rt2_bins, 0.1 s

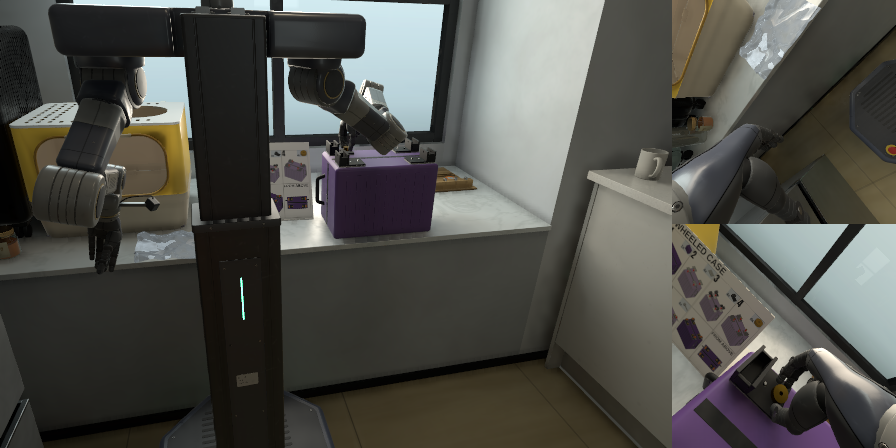R 598 -456 962, -1 3 -100, 99 16 0, 29, tips 15 25 124, 24 69 125, 6 69 125, -10 40 64, -22 40 58. L 128 305 812, -44 26 -86, -90 -4 44, 96, tips 15 12 123, 21 -106 124, 4 -106 125, -13 -107 122, -28 -104 102. Base. Camera -968 47 1392, 87 -26 -41, -27 -96 3

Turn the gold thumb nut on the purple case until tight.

0 128 128 128 128 127 144 179 128 128 128 128 128 128 128 128 128 128 128 128 128 128 128 128 128 128 128 128 128 0 128 128 128 128 128 128 128 128 128 128 128 128 128 128 128 128 128 128
